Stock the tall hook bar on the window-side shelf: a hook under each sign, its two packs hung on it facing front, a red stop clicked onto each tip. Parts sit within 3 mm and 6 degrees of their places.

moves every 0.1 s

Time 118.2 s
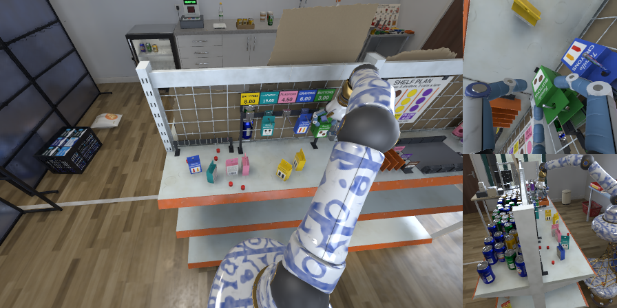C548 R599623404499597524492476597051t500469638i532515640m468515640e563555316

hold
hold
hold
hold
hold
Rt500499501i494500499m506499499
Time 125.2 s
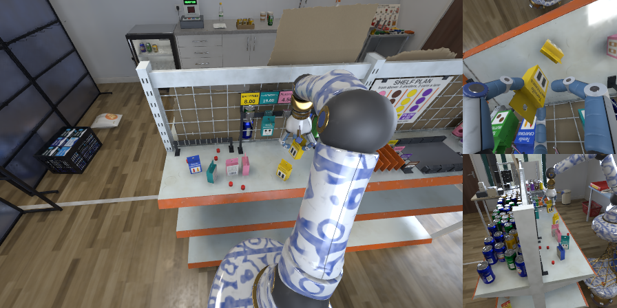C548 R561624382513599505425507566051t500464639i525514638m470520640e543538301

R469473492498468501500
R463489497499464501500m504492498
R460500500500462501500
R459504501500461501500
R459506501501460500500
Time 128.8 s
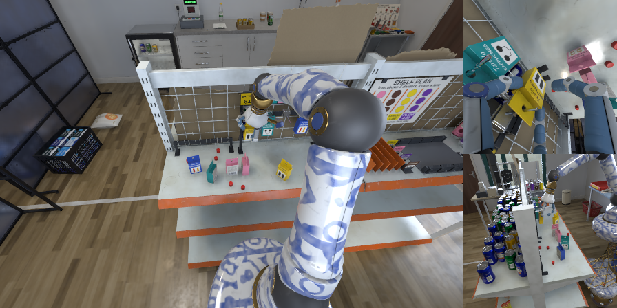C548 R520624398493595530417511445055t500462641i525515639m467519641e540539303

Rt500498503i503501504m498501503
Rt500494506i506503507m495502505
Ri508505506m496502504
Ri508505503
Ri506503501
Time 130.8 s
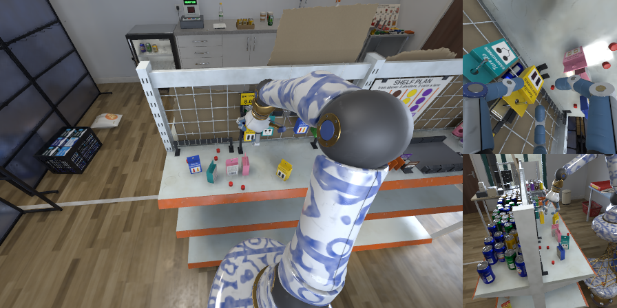C548 R520621392493591540417517447052t500466637i529517636m471517636e538534293

R500498504512501500500t500509493i491495495m510494495
R500499503512501500500i491495498m509495498
R500499502513500499500i495497499m505497499
R500499503513500499500t500503500i496498500m503498500
R500499503510500500500t500505500
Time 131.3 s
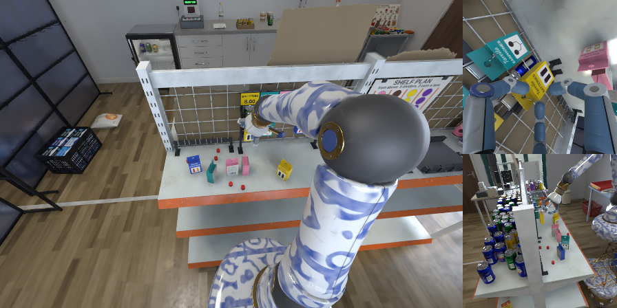C548 R520620395494580560417529453032t500474633i520512633m480511633e536532287

R500499502508500500500t500500499i496498498m504498498
Rt500502500i500499500m501500500
Rt500501499i499499499m502499499
Rt500504499i497498498m503498498
Rt500501500i500501500m499500500
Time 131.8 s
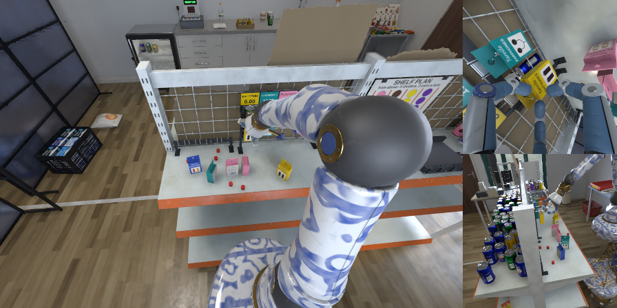C548 R520620395494576564417532454024t500478632i517510631m484510631e535531285

Rt500501501i502501501m498501501
hold
hold
R499500504
R499501508
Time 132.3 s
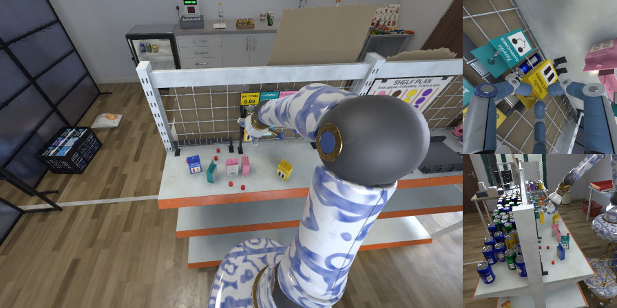C548 R520620397494577564417532454028t500478633i519511632m481511632e535532286

R499502511
R499501512
R499501512
R499500513
R499500513
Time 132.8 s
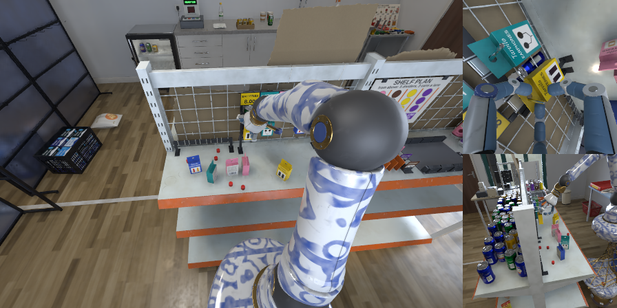C548 R519621403494577564417532454028t500478633i519511632m481511632e536534292

R499500511
R499499508
hold
R500499500
R500499496
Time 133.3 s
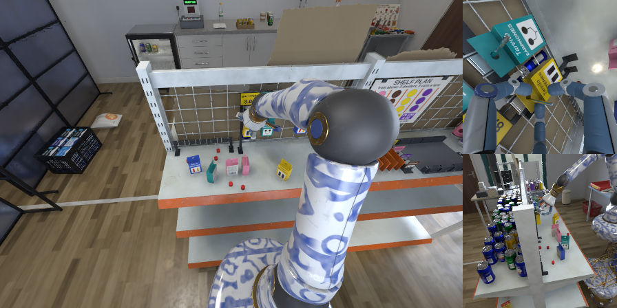C548 R519620406494577564417532454028t500478633i519511632m481511632e536535295

R501497489
R502495484
R501495484
R501496488
R501497493
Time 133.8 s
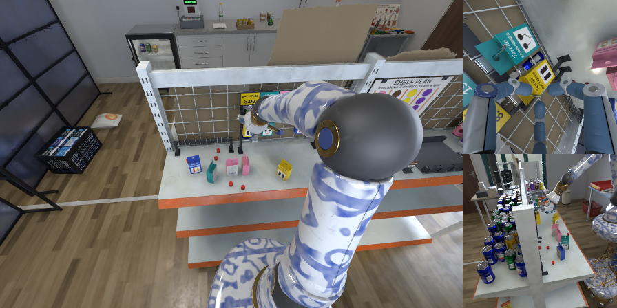C548 R519618399494576564417532454028t500478633i519511632m481511632e536532288

hold
hold
hold
hold
R501503496495502503500t500497500i502501500m497502500
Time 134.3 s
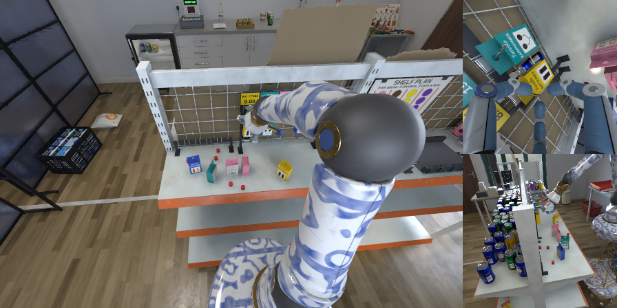C548 R519618398494577563417531454028t500478633i519511632m481511632e536532287

R501507491489505506500t500492500i507504500m493504500
R502512484480509511500t500488503i512507505m488507505
R503516477473513516500t500487508i515509511m486508511
R503519474468515517500t500486513i513508513m487508513
R503521474466516516500t500490510
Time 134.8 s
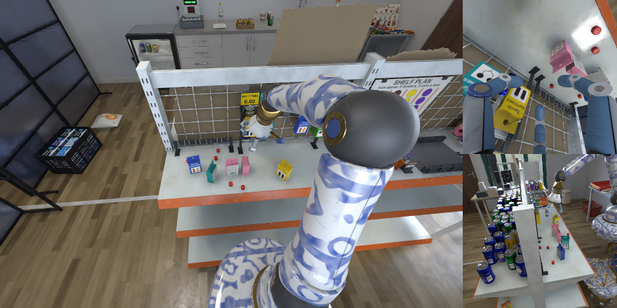C548 R520627386482595526405491470068t500459644i537521644m463521645e541535294

R503522479469515513500i503502504
R502522485474512510500
R501518493483508506500
R500513500492504503500t500499500
R500507501497501501500
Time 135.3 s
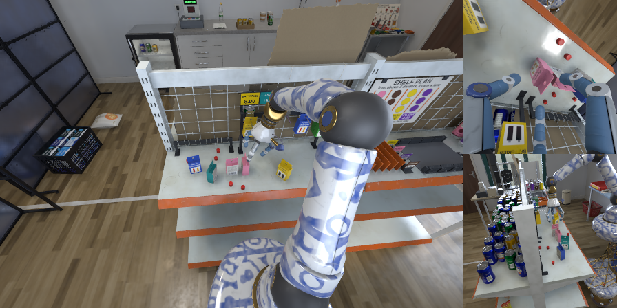C548 R521636380471596498404471492073t500456647i539522647m462522647e547542307

hold
hold
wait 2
R500504500
R499510500500500501500
R499517501
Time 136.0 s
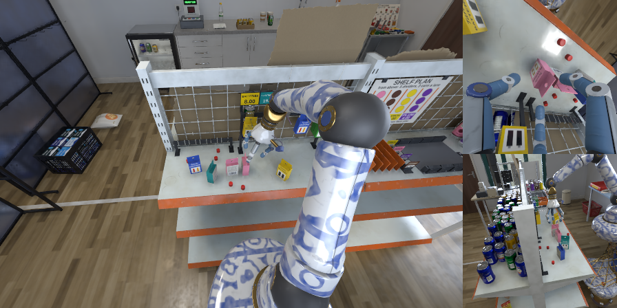C548 R521639380471596497405471492073t500455647i539522647m462522647e547544309

R499522501
R499524501
R500522500
R500516499
R500509500
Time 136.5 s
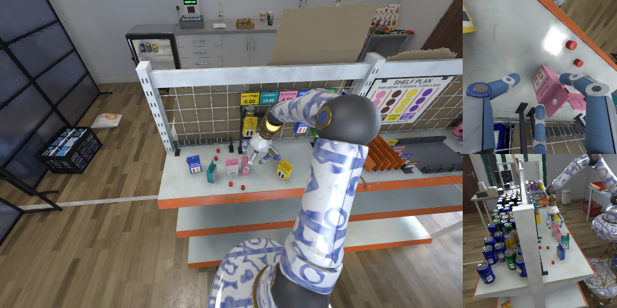C548 R520650380471596497405470492073t500455647i538522647m462522647e549547314

hold
hold
hold
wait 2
R500501500t500505495i496497495m504497495
R500503500
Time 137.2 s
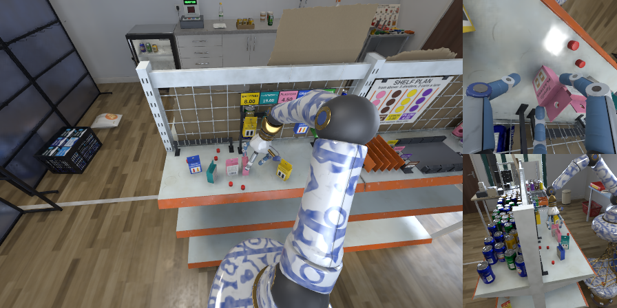C548 R520651381471596497405471492070t500457646i537522646m463522646e549548314

Rt500505494i496497494m504497494
Rt500504494i496498494m504498494
Rt500505496i499500500m501500500
Rt500503501i496498501m504498501
Rt500504501i493496500m507496500
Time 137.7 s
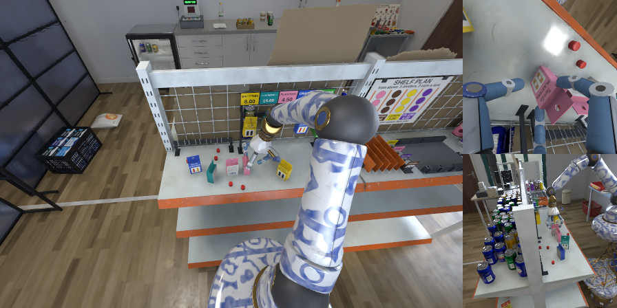C548 R520652381471596497405471492058t500465638i533519641m467519641e549548314

R500499500t500503501i492496498m508496498
R500495500t500503499i492497497m508497497
R500489500500501500500
R505482500500505499500
R511477500499512498500
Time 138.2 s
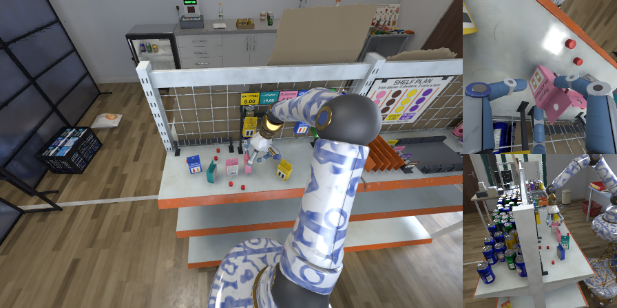C548 R521647381471596498404471495052t500468639i532515640m469515640e548546312

R520476501499523497500
R528478502499532496500
R534479502498536496500
R535479502499538497500m507499498
R535480502500540498500
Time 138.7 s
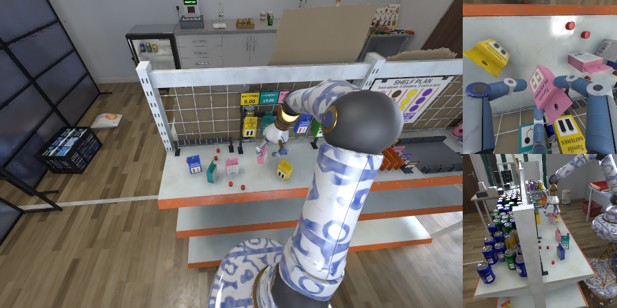C548 R537635382480597511417477551052t500468639i532515640m469515640e545539302

R535480502501540498500
R536480502503539499500
R535480503504539501500
R531482505504535502500
R525486507503529501500
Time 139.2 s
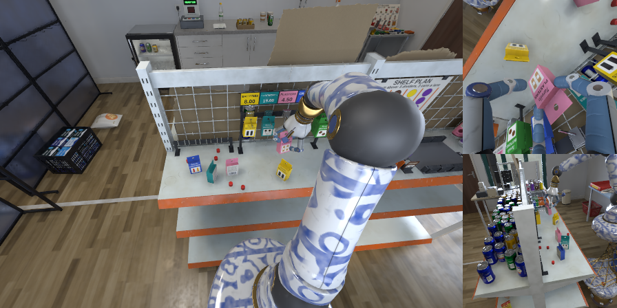C548 R556624384493596526473473593052t500468639i532515640m469515640e543535294

R516491509502518501500
R508495509501509500500
hold
hold
hold
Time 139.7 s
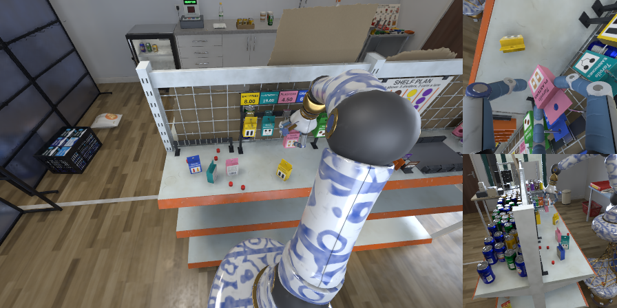C548 R561622388497596528491472595052t500469639i532515640m469515640e543535295

hold
hold
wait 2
R499501506504500501500
R499502511507501501500
R499502513508501501500
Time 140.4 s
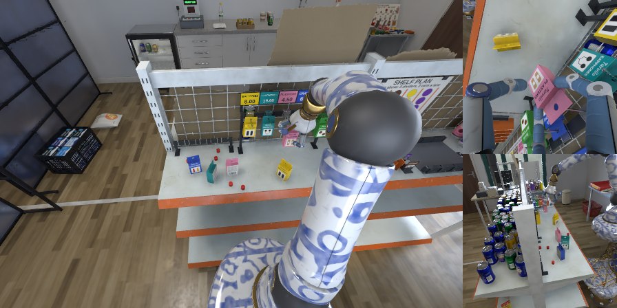C548 R561622390497594533491467594052t500469639i532515640m469515640e543535295

R498502515508501501500
R498501517506501500500
R499500517
R499501516
R499502515
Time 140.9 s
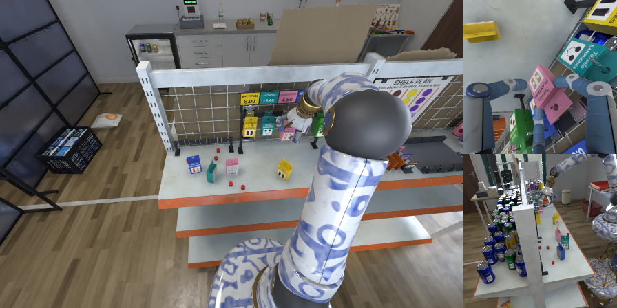C548 R560623399497591541493459591052t500469639i532515640m469515640e544538299

R499502509
R499502503
R500502500
hold
hold
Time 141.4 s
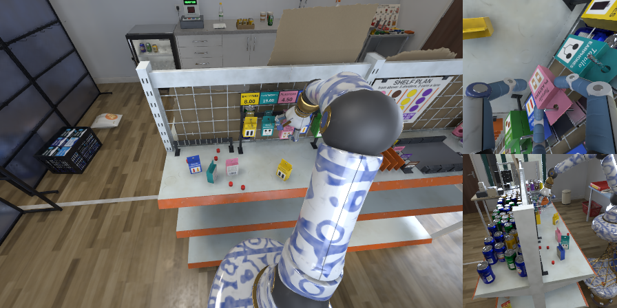C548 R559624402497591541493459591052t500469639i532516640m468516640e544539302

hold
Rt500499501i494499499m506499499
Rt500495504i499502503m501502503
Rt500490507i505505506m495505506
Rt500490506i506506506m494506506
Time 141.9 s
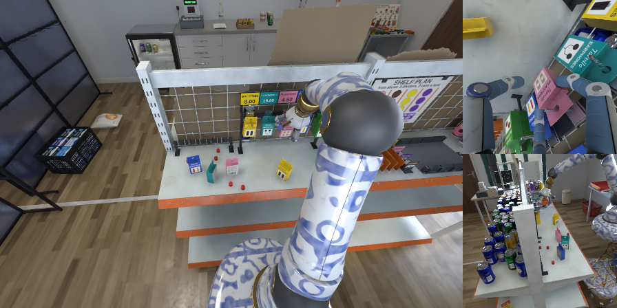C548 R559624402497591541493459591063t500461644i535519644m465519644e544539301

Ri506505504m494505504
R500499500i503502502m497502502
Rt500498500
hold
R500500499
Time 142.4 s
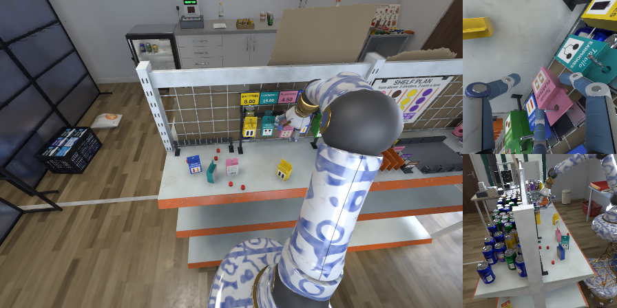C548 R559624402497591541493459591073t500456646i539522647m461522647e544539302

R501500497t500500501
R502498493
R502496488
R501495487
R501494489
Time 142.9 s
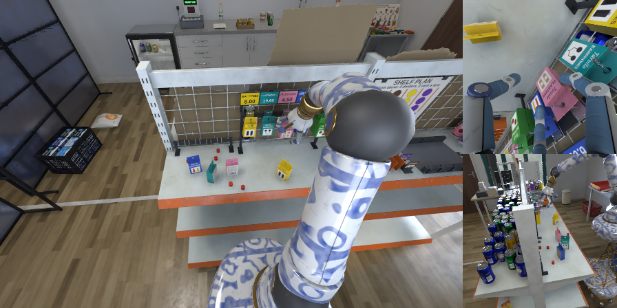C548 R560623397497591541492459591073t500456647i539522647m461522647e543537298

R501495492
hold
hold
hold
hold
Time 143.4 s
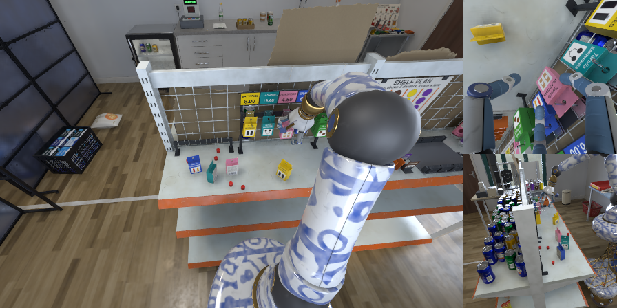C548 R560622395497591541493459591073t500456647i539522647m461522647e543536296

R500499501502500501500t500502497i498499498m502499498
R500499502504499501500t500507493i493496492m507496492
R500499503506499501500t500510489i489494486m511494486
R499498504508499501500t500511489i490495488m510495488
R499498503509499501500t500509492i491495493m509495493
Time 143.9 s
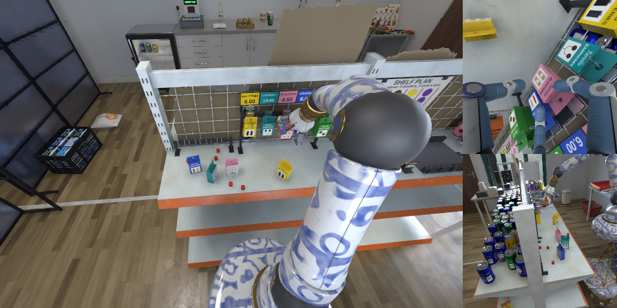C548 R560621397495586550492449586046t500468635i527516634m473516634e544535293

R500498503509500501500i491495498m509495498
R500498504508500501500t500503499i495497499m505497499
R500498504508499500500t500503500i496497500m504497500
R500499503507499500500t500506500
R500499502506500501500t500500499i496497499m504497499
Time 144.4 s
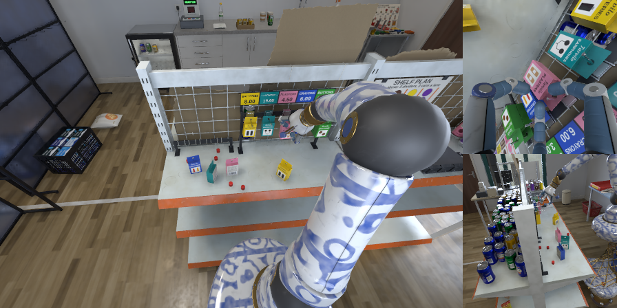C548 R560620399493578562492438578030t500476633i520511633m480511633e545534290

Rt500501500i499500500m501500500
Ri498499499m502499499
Rt500504499i496498498m504498498
Rt500501500i501500500m499500500
Rt500502500i502501501m498501501
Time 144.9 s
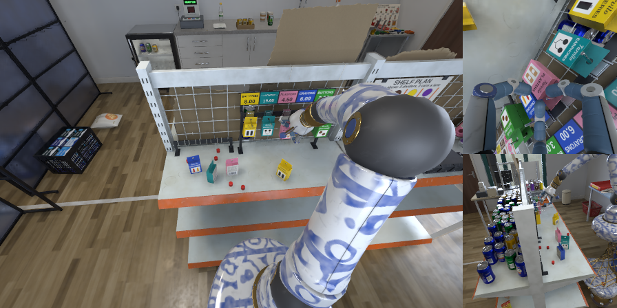C548 R560620399493577563493436577025t500477632i517510631m483510631e546534290

hold
hold
R500500503
R499501507
R499502510
R499502512
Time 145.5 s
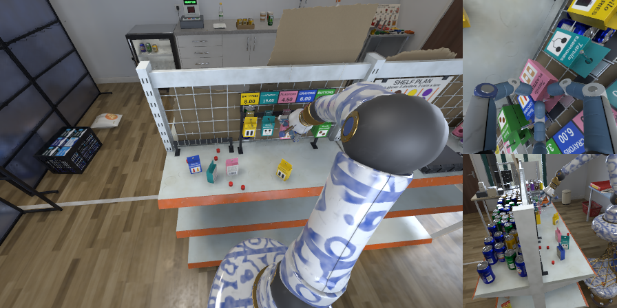C548 R560620402493577563493436577027t500478632i519511632m481511632e546535292

R499500513
R499500513
R499500512
R499500511
R499499508
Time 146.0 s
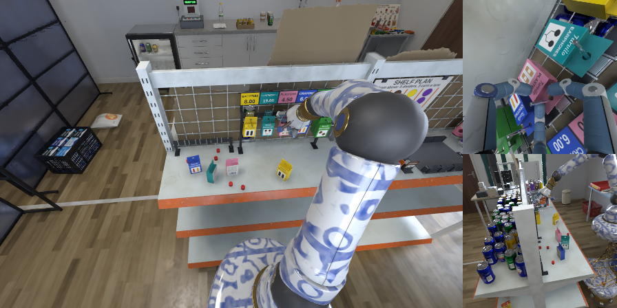C548 R559621409493577563493436577027t500478632i519511632m481511632e547537297

hold
hold
R501499496
R501497490
R501494484
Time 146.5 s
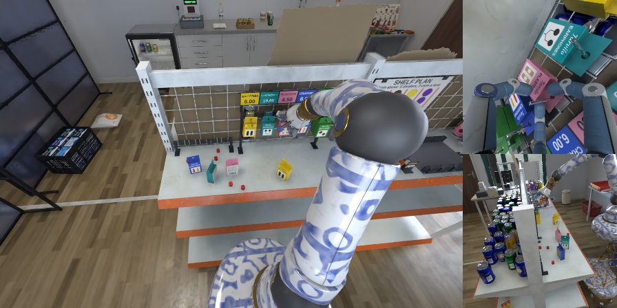C548 R559620408493577564493436577027t500478632i519511632m481511632e547537296

R502494483
R501496487
R501498493500500500500
hold
hold
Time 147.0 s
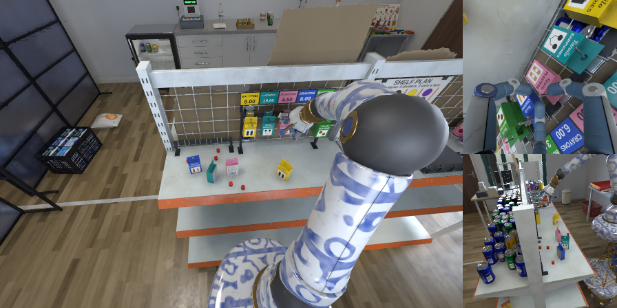C548 R560618402493577564493436576027t500478632i519511632m481511632e546534291

hold
hold
R495492499500500499500t500497500i503502500m497502500
R489483497t500492500i507505500m493504500
R479472493499499498500t500488504i512507505m488507505
R469467491498498497500t500487508i513508510m487508510
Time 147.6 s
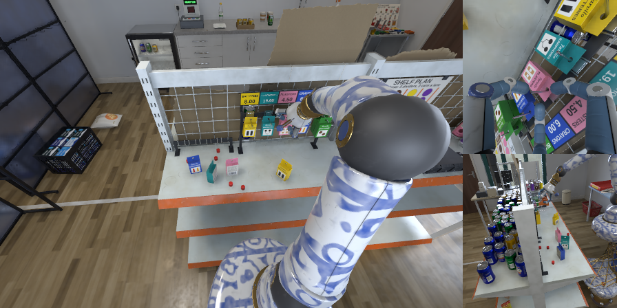C548 R555611401494577563491436577042t500471633i525515634m475514634e541532287

R458475488497498497500t500485513i513507512m487508512
R451489485496498496500i510505509m490506509
R445501484496498496500
R442507483496498496500
R441510482496497495500
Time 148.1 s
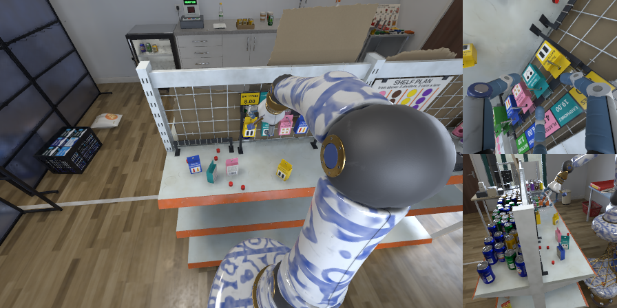C548 R527606392498581558483442580074t500456647i540523647m460523647e533530278

R441511482496497495500t500499500
R440510483496497496500t500499500
R440510483496497496500
R441510482496497495500
R441510482496497495500
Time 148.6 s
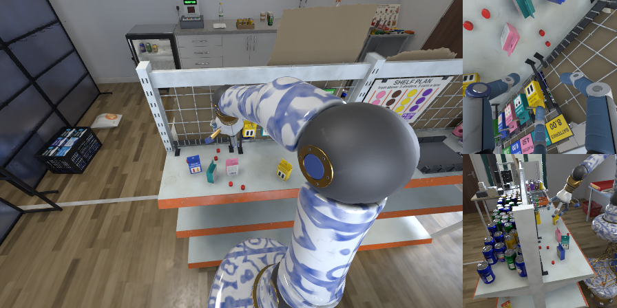C548 R494612382503585552473450582075t500455647i540523647m460523647e527531281

R442513483496497496500
R445516484496498496500
R453526486497498497500
R461537489498498498500
R470542493498498498500
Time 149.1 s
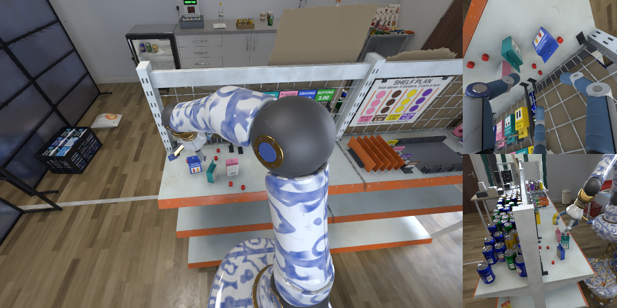C548 R467625374507588547466458584075t500455647i540523647m460523647e515536292

R479542498e482515524
R488531502499499500500
R495518503
R499508502
hold
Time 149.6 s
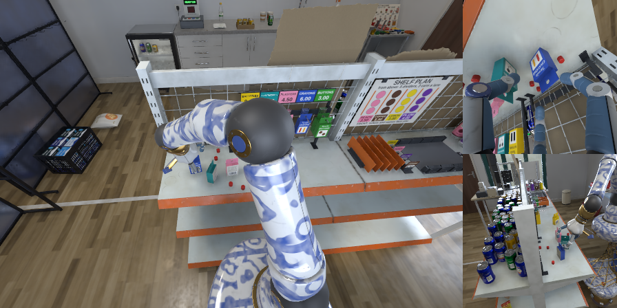C548 R460639374508589546465460584075t500455647i540523647m460523647e509541301

hold
hold
hold
R499504501
R499510501
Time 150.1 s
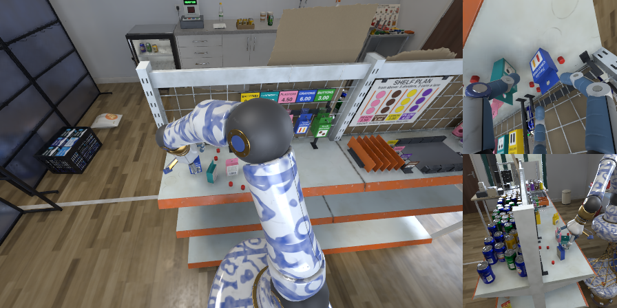C548 R460641374508589546465460584075t500455647i540523647m460523647e509542301

R499517502
R500522502501501501500
R500523501
R500521500
R500516499
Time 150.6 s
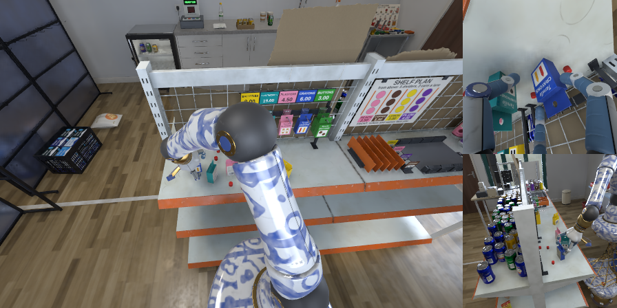C548 R460652375508588546466459584075t500455647i540523647m460523647e505545305

R500509499
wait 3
R500500500
hold
hold
R500501500t500503498i497499499m502498499
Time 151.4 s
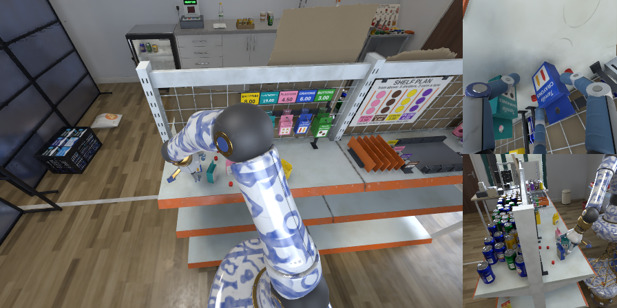C548 R460654375507588546466459584075t500455646i540523647m460523647e504546306

R500502500t500505496i492496492m507496493
Rt500506494i496498496m509495490
Rt500505494i496498494m505497494
R500500500t500504494i500501500m499501501
Rt500502500i495498499m502499501
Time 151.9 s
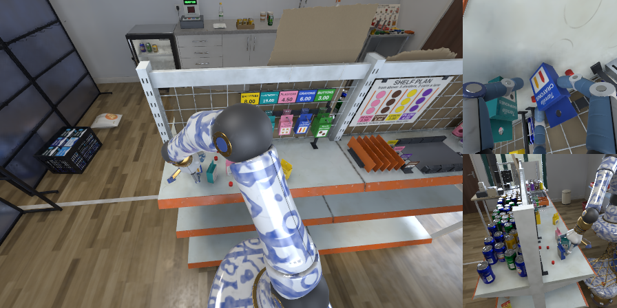C548 R460655375507588546466459584061t500463638i534520641m466519640e503546306

Rt500504501i492496499m507496499
R500499500t500504501i491495498m510495497
R500495500t500504500
R501488500i492497498
R503475500
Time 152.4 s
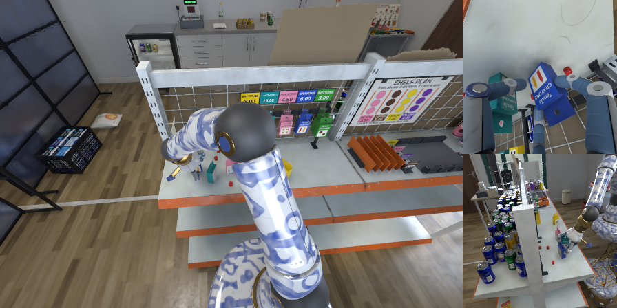C548 R460651375507588546466459584053t500468639i533516641m468516640e504545305

R507463500
R512453501
R517447502500501499500
R521444502
R524445502499501500500
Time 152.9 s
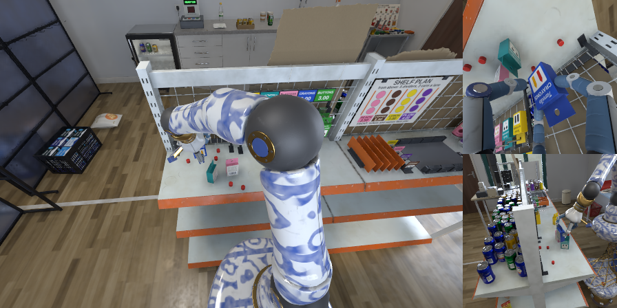C548 R469623375508588547466458584053t500468639i533516641m468516639e515537294

R532453503499502500500
R542465504500503499500
R551477505500503499500
R558485506499503500500
R562488506499503500500
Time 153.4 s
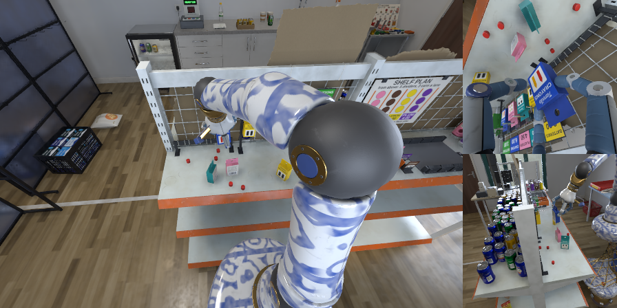C548 R495608378510588546470459586053t500468639i533516641m468516639e526531282

R562488506500503499500
R561488505500503499500
R561489506500504500500
R561489506500504500500
R561488506500503499500
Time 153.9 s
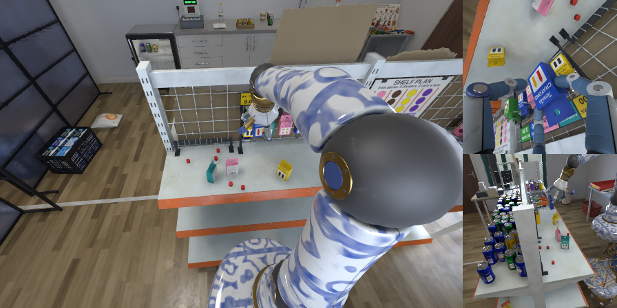C548 R529602381512588545475459588053t500468639i533516641m468516639e531529274

R561488505500503499500
R561489505500503499500
R561489506500503499500
R560492506500504499500
R553504505
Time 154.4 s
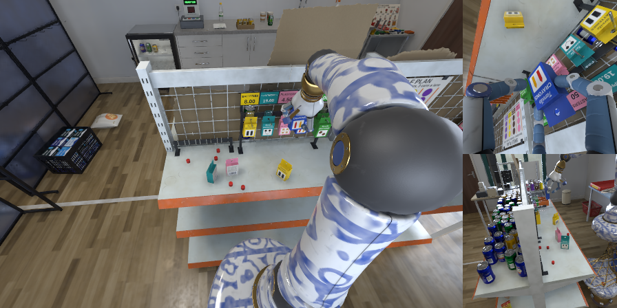C548 R563597385515588544480459589053t500468639i533516641m468516639e536530277

R545518504500502500500
R535536503501502500500
R527549503501502499500
R521550504
R516543507
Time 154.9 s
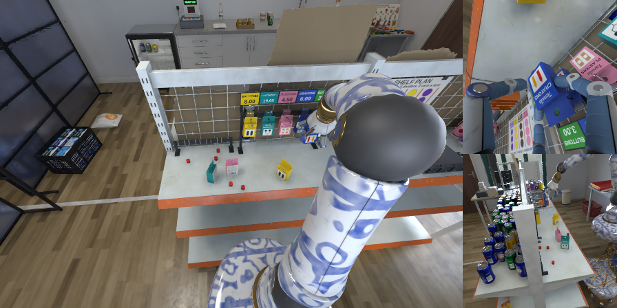C548 R580619387517588544482459589053t500468639i533516641m468516639e541533288

R510528508500501500500
R504514508
hold
R499501501
hold
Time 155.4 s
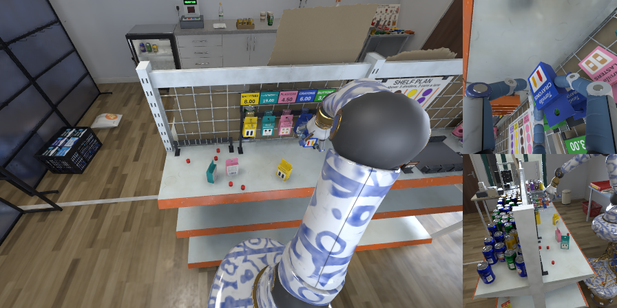C548 R582625389517588544483459590053t500468639i533516641m468516639e543535293

hold
hold
R500499500
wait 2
R500500504502500501500
R500501509504500502500
R499502513505499503500
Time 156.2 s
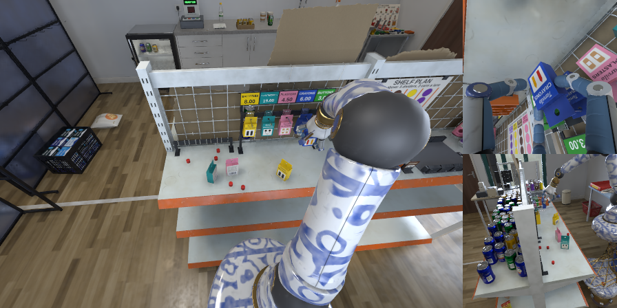C548 R582625391516587546483456588053t500468639i533516641m468516639e544535294

R498502515505498503500
R499501514504499502500
R499500513503500501500
R499501510
R499501508
